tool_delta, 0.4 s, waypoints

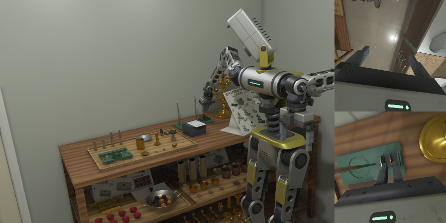R 216 684 2299, -18 91 38, 90 0 43, 14. L 420 475 1101, 0 100 0, 41 0 -91, 110. Base. Camera 774, -2 28 96, 100 9 0

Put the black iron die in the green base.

R489429463501499500508 L500500500 B500500500
